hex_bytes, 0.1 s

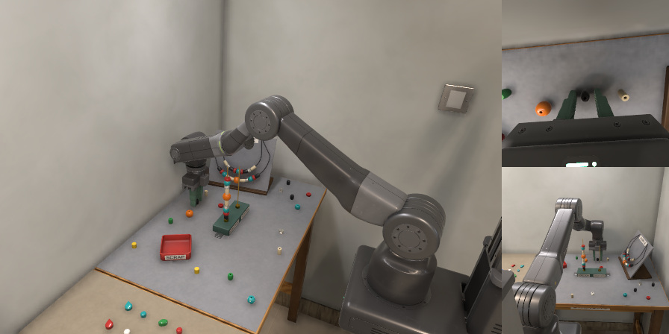R -159 733 1109, 0 100 0, 40 0 92, 31. Base. Camera 748, 3 47 88, 100 -5 0

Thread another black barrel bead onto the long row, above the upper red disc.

800800800800800800E53800800800
